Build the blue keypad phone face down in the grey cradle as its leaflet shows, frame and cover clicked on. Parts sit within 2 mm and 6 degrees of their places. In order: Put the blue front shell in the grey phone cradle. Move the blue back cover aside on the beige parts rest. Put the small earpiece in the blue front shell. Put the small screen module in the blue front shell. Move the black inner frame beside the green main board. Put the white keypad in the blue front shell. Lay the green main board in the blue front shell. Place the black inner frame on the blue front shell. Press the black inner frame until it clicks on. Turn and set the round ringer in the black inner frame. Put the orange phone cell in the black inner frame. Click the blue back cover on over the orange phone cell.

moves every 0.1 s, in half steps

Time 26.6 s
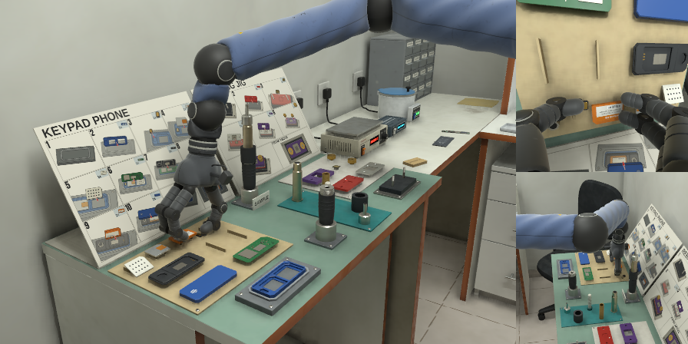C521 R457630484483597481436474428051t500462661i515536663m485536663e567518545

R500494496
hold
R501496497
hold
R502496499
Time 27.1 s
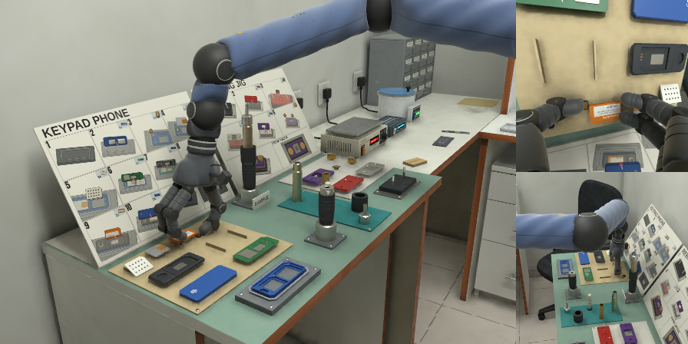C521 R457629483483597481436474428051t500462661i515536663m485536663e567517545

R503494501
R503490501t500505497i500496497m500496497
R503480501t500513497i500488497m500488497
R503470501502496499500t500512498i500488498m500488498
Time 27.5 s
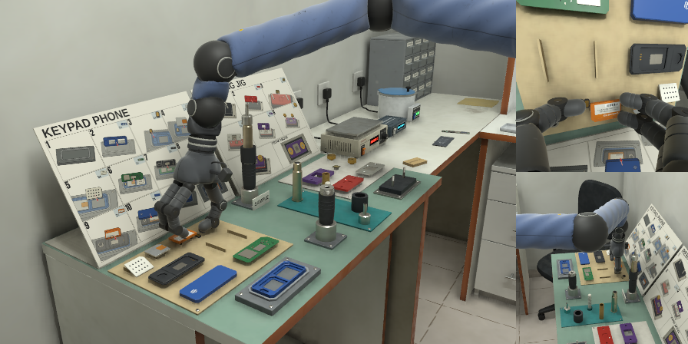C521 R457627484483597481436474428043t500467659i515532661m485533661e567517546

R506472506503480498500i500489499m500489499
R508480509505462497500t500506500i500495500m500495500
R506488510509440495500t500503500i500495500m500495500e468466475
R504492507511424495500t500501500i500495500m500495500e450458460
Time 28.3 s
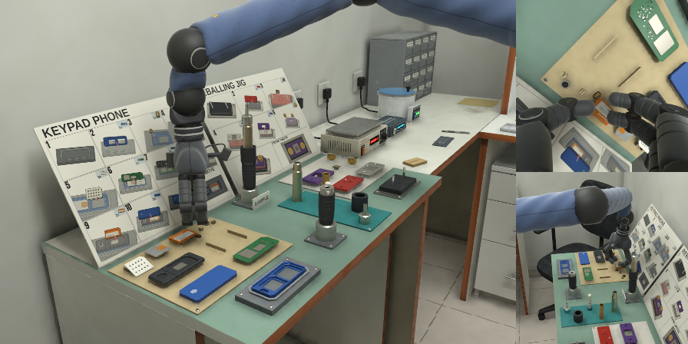C521 R459623487502599488520488403017t500479659i515519660m485518660e555501534

R505496501515418505500t500500499i500499500m500499500
R505496501513424506500t500503499i500497499m500498499
R507500503509438506500t500500501i500502500m500502500
R508502505506450506500m500502501e498482492
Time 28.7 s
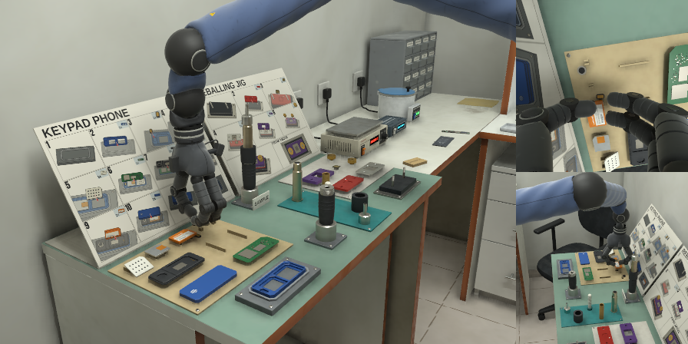C521 R460623488502600498566497425013t500480658i515516659m485516659e552493529

R505506504505468504500i500502501m500502501
R504506502504482502500
R504504500
R502498499500498500500
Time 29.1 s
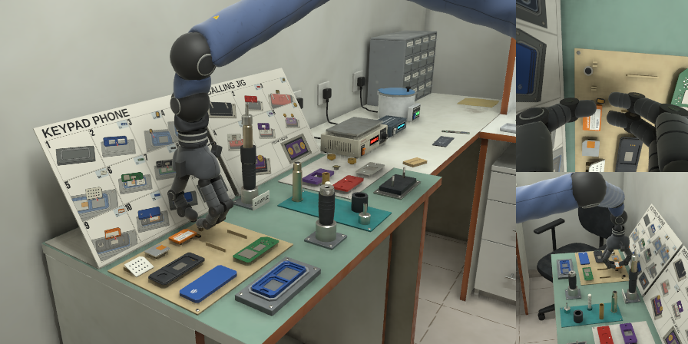C521 R461625490500600501581501441015t500480658i515518660m485518660e552491529

hold
hold
hold
R501510497500502500500t500502500i500499500m500499500
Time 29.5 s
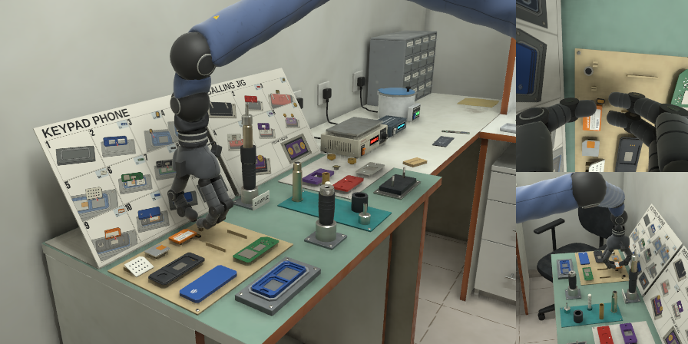C521 R461625490500600501581501441015t500480658i515518660m485518660e552491529

R502522499t500503499i500497499m500498499
R502528499t500501500i500499500m500499500
R502524499t500503499i500497499m500498499
R501518497t500500501i500500501m500500501
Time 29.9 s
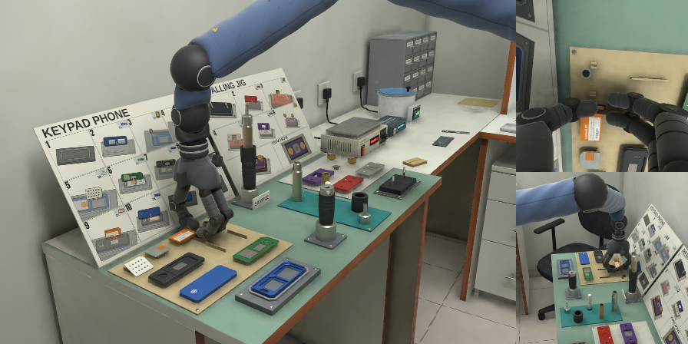C521 R461631490500600500580500441011t500483658i515516660m485517659e551495529

R501510497
hold
hold
R502500499t500498501
R502502499
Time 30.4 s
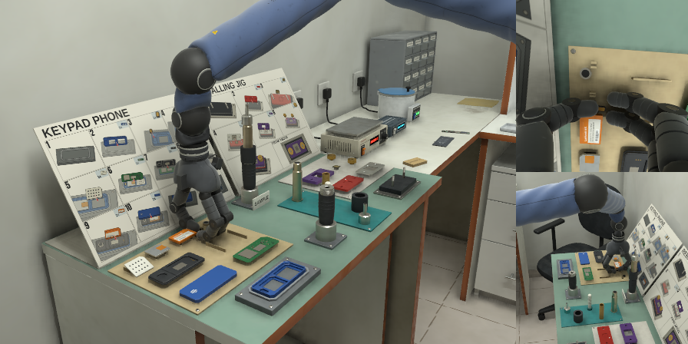C521 R461632490500600500580501441011t500483658i515517661m485517661e550496529

Ri500500499
hold
Rt500498502
hold
Rt500501502i500497501m500496500
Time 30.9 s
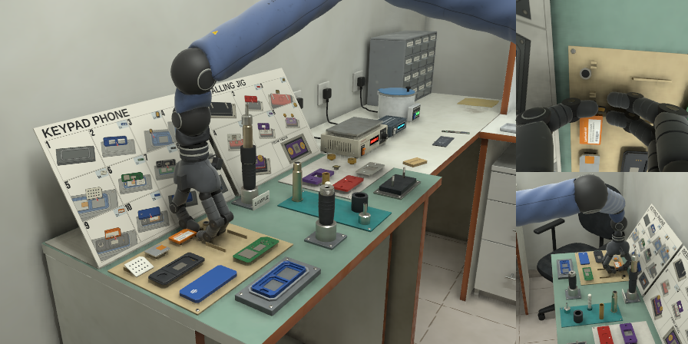C521 R461632490500600500580501441011t500483657i515516660m485517661e551496529

Rt500499501i500499500m500498499
Rt500500501
Rt500500501i500499499m500499499
Rt500500501
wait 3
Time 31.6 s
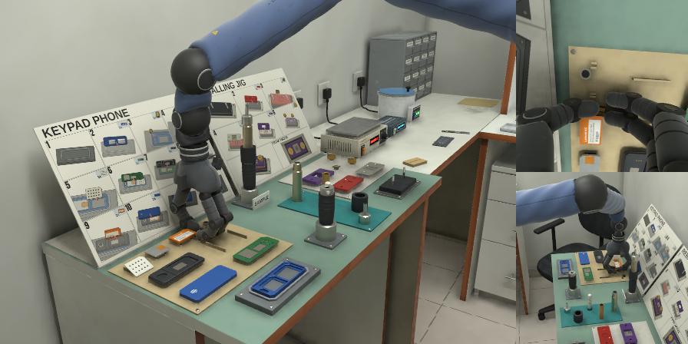C521 R461633490500600500580501441007t500484657i515514660m485515660e551496529

R503494501
R504486500
R509470492
R514456480500498500500t500501500
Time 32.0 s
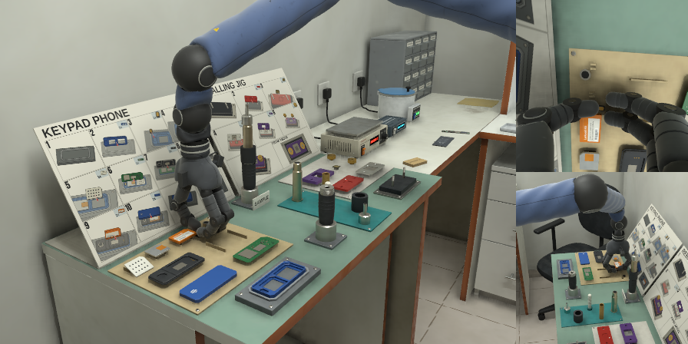C521 R462630490500600500580501441008t500484658i515514660m485514660e552495530

R523456460t500500501i500501500m500501500e506472494
R519474465t500501500i500499500m500499500e501484495
R507490484
R501498497i500499500m500499500
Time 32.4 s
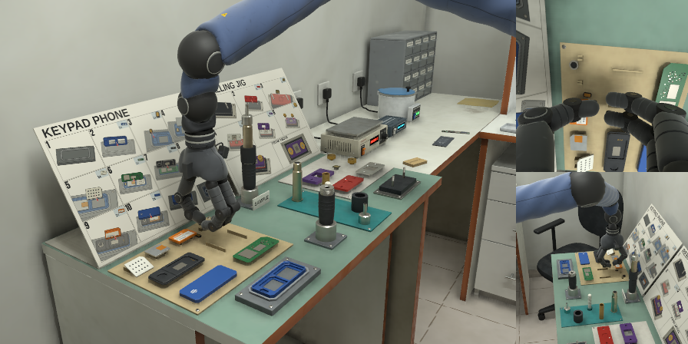C521 R465624484499600501581501441007t500485659i515514660m485514660e553490529

R500498500500500500500t500498500i500502501m500502501
R495500508499500498500t500497500m500503500
R486504520498502497500i500503500
R481514526497502495500i500502500m500502500
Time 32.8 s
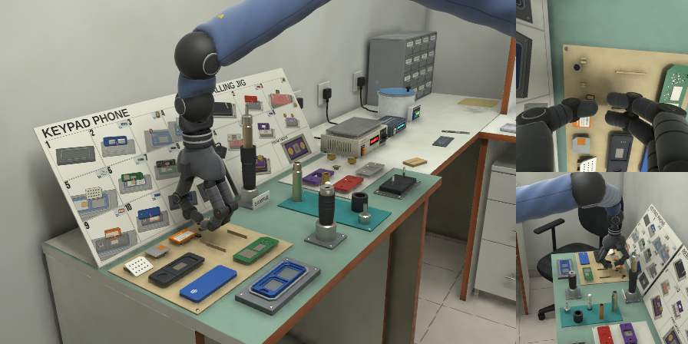C521 R464625487501600500581499441011t500482659i515516660m485516660e552491529

R481520523497502495500
R489516513
hold
hold
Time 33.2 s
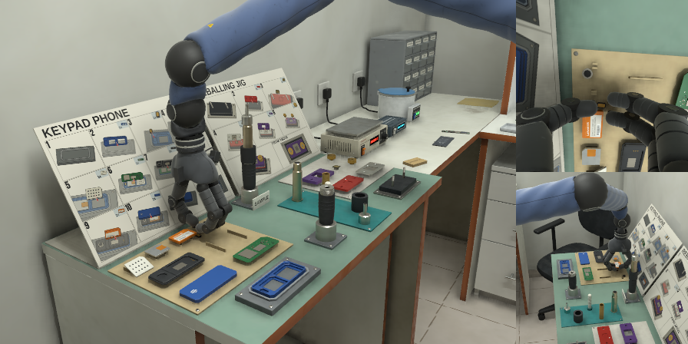C521 R461629490503600498580496440012t500482658i515517660m485517660e550494529

hold
hold
R501506497
R501512497
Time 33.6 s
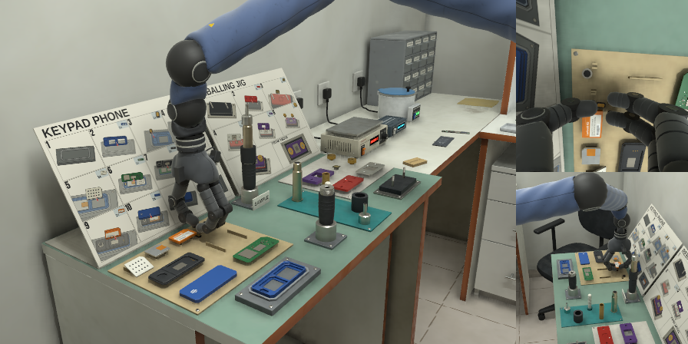C521 R461629490503600498580496440012t500482658i515517660m485517660e550495529

R501514497
R501512497
R501508497
R502504499
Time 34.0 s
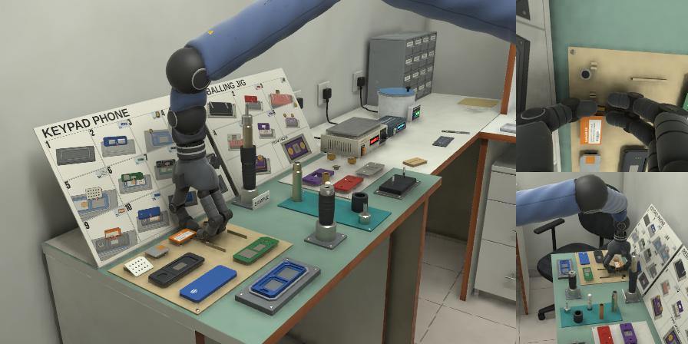C521 R461632490503600498580496440012t500482658i515517660m485517660e549497529

R502502499
hold
hold
Rt500504500i500496500m500496500
Rt500502500i500499500m500499500
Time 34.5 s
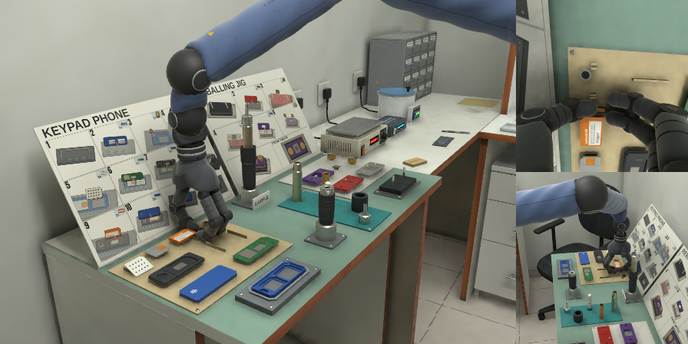C521 R461633490503600498580496440011t500482658i515516660m485516660e550497529

Ri500499499
Rt500502499i500499499m500499499
hold
hold
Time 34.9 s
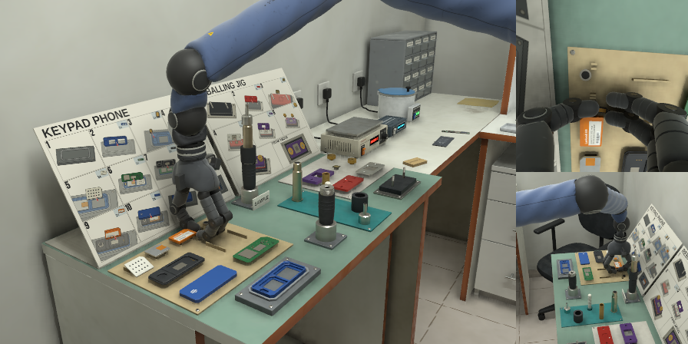C521 R461633490503600498580496440008t500484658i515515659m485516660e550497529

R502492499t500501500
R503488501
R502480499m500498499
R502474496
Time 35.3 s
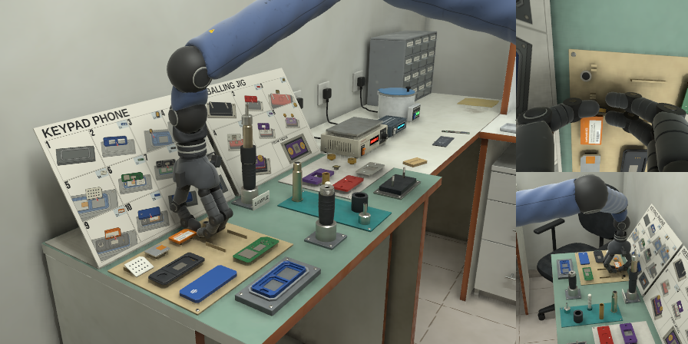C521 R462631491503600498580496440008t500484658i515514659m485516660e550496529

R509464485e505480497
R516458469500498500500e507474496
R529456447500496500500e508476498
R542462430500496500500e508478498
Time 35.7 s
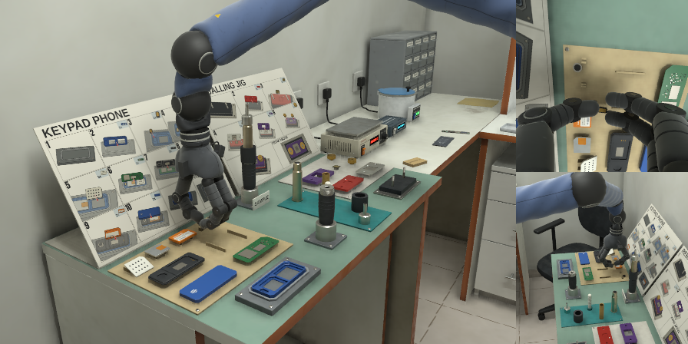C521 R465623484503600498581497441008t500484658i515514659m485516660e553490529

R548470421501496502500
R551480418
R552484412500498500500
R552490412502496499500e486492485
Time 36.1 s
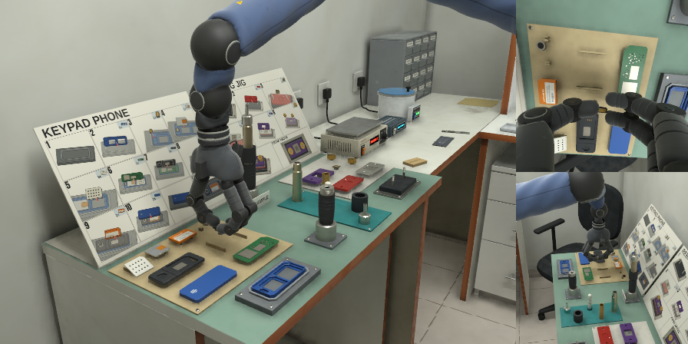C521 R476618467501600499582499443008t500484658i515514659m485516660e553487528

R553496409e480496482
R551502410500498500500e481498484
R552508412500496500500
R551512415
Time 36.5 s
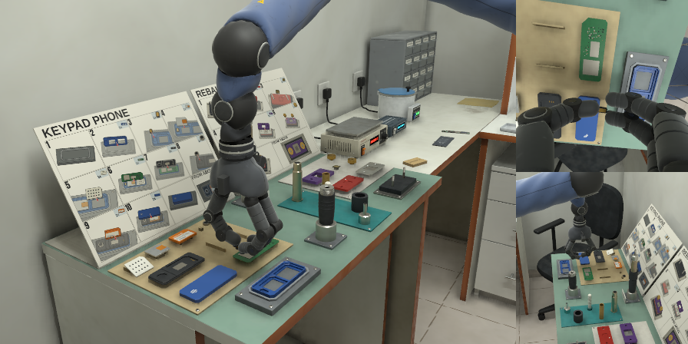C521 R487619447500600500584500445008t500484658i515514659m485516660e548485522

R546520422499498498500
R539526434498496501500e470516478
R528530455e475518482
R517530473500498500500e480526491
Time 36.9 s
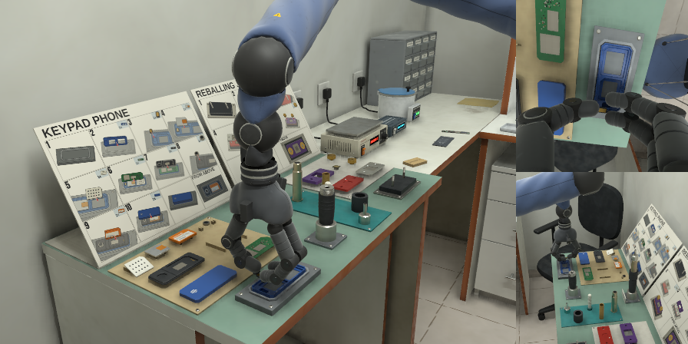C521 R496625434500600501585500447008t500484658i515514659m485516660e541488517

R508524486500498500500
R504512495500498500500
hold
R501500497
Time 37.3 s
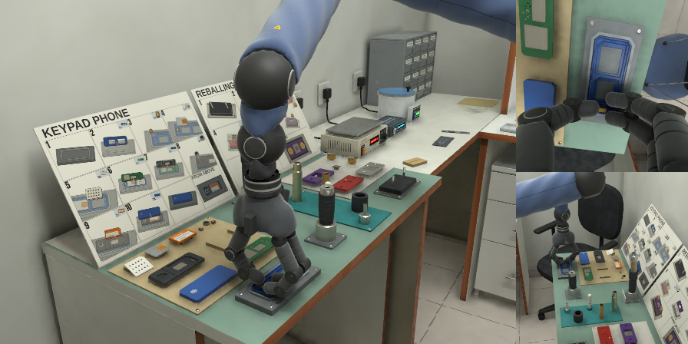C521 R497629432500600501585500448008t500484658i515514659m485516660e539491516

hold
R501498497
hold
Rm500498500
Rt500502499i500499500
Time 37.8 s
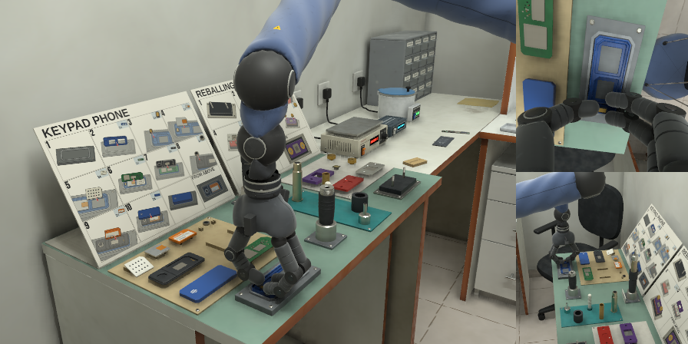C521 R497629432500600501585500448008t500484658i515514659m485516660e539491516

Rt500505497i500497499m500496498
R502498499m500496498
Rt500501499i500500499m500498499
Rt500498501i500503501m500500499
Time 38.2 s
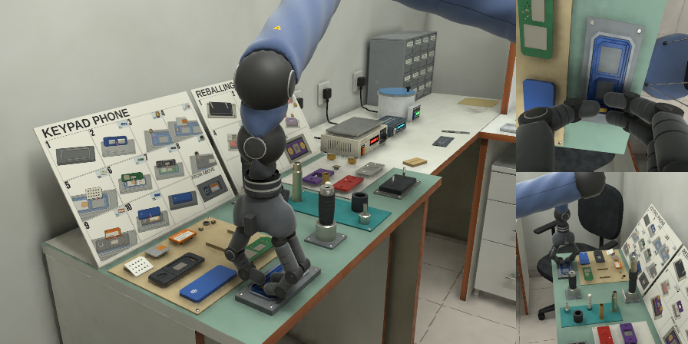C521 R497629432500600501585500448006t500485658i515512658m485516661e539491516

Rt500497501i500504501m500501500
Rm500501500
hold
Rt500499500
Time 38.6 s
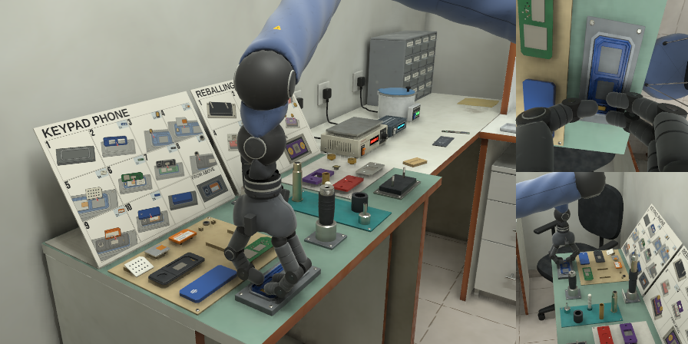C521 R497629432500600501585500448011t500482658i515516660m485517660e539491516

Ri500501501
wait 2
R499488498t500492500i500509500m500508499
R496476500t500489501i500511500m500510500
R485462509500502500500
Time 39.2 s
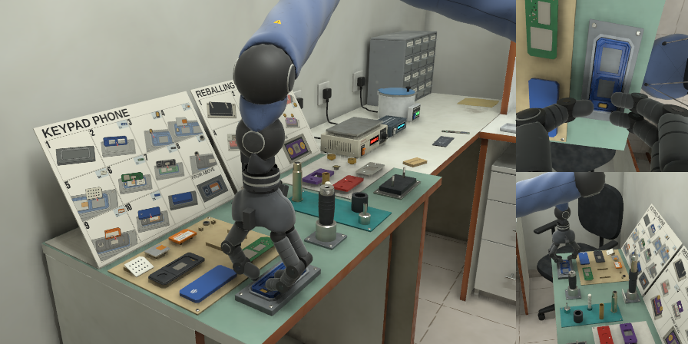C521 R496627433500600501585500448023t500476659i515522660m485522660e540489517

R469456519t500495500
R446458535500504500500m500502500
R429466545e512484504
R419474552500504500500e504488500
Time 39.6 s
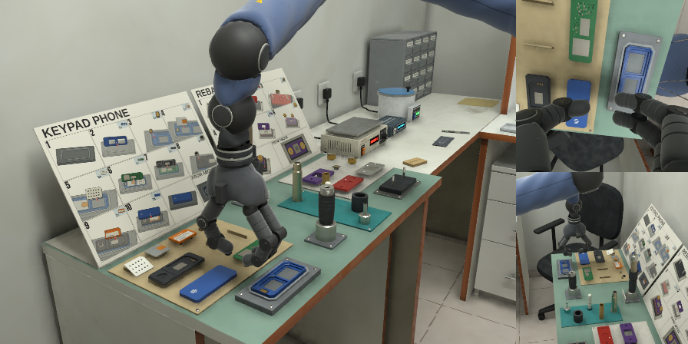C521 R485618440500600500584500446033t500471659i515527660m485527660e544485518

R414478555e498496497
R413486558501504502500e491504494
R412494559e487510489
R413500558501504502500e480516486
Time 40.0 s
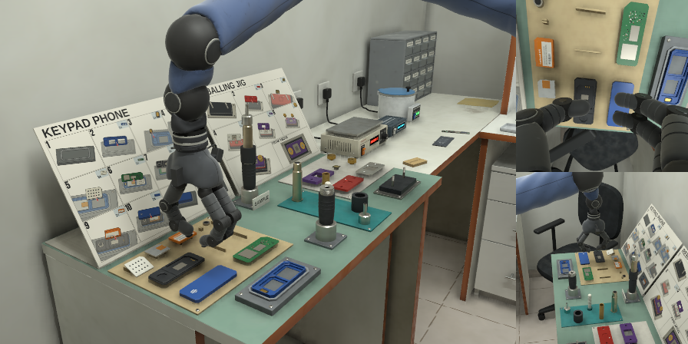C521 R464616455501600500583499444033t500471659i515527660m485527660e542485516

R412504556e475518482
R416512554502502503500
R426520548504504502500
R441526538
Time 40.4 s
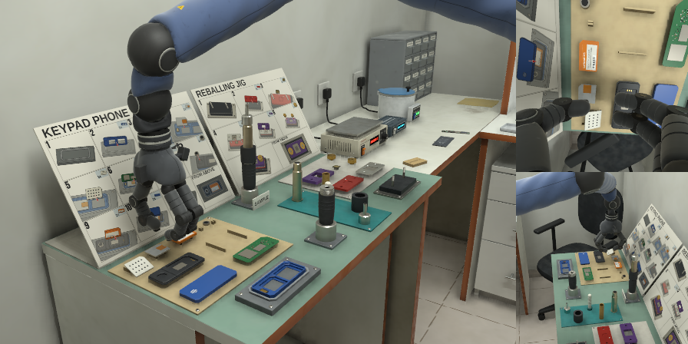C521 R448619465501600500581499442033t500471659i515527660m485527660e536489512

R457528526501502502500
R478526514501502502500
R493520504
R501510497
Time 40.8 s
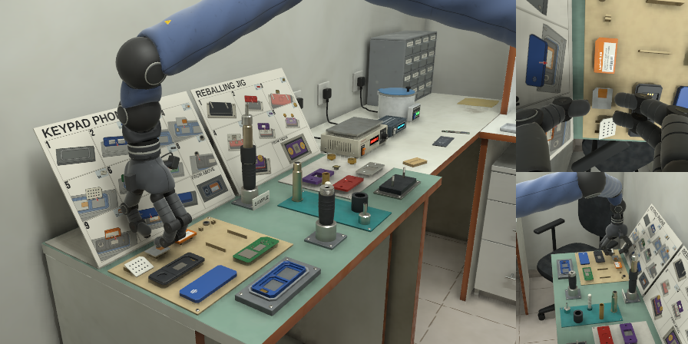C521 R441624470501600500581499441033t500471659i515527660m485527660e533494511

hold
hold
hold
R502506499
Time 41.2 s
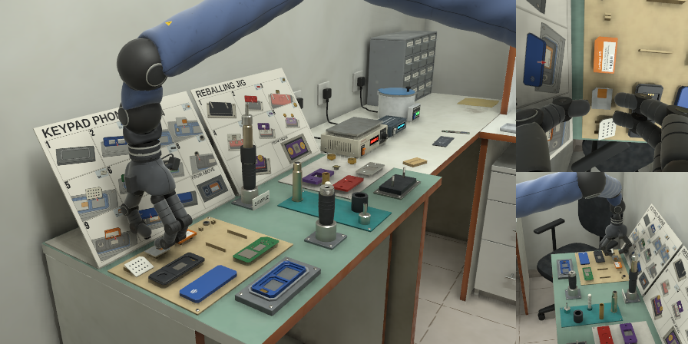C521 R441625469500600501581500441033t500471659i515527660m485527660e533494511

R502516499500502500500
R502520499
R501518497e493514497
R501512497e492510495
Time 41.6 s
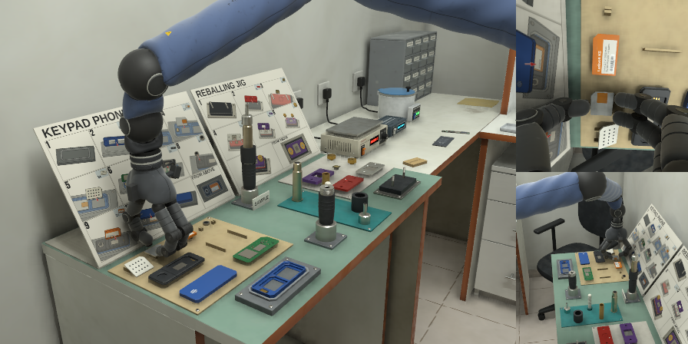C521 R442629470501600500580500440033t500471659i515527660m485527660e532497511

R501506497
R499502498
hold
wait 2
Rt500506500i500495500m500495500
